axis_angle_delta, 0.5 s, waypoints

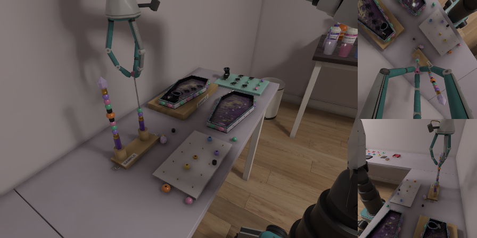R 601 38 264, 0 0 -100, -34 94 0, 12, tips 0 -13 199, 11 6 199, -11 6 199. Camera 167 430 492, 47 -67 -57, -83 -56 -3

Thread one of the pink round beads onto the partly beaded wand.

position: 0.0 0.0 -8.6; rotation: -0.94 0.30 0.13 0.2; gripper: 0.0; thumb: 0.0 0.6 -0.1; index: -0.7 -0.5 -0.3; middle: 0.8 -0.4 -0.3
